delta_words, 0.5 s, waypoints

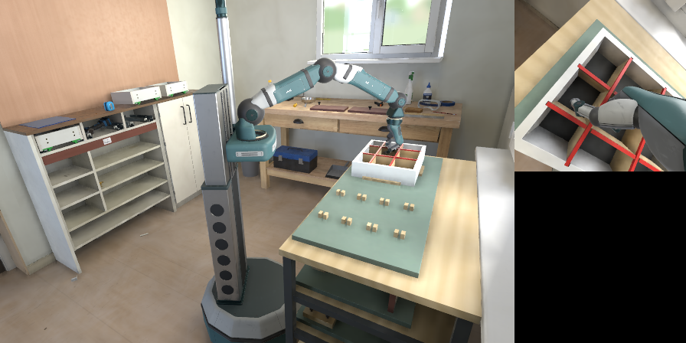R 563 510 1354, -49 78 39, 59 62 -52, 0, tips 74 44 107, 21 63 126, 5 40 64. Base. Camera 588, -3 40 92, 100 6 0

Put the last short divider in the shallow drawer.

R left 20 up 90 tipaway 0t498499502i502499499m500499501 B500500500
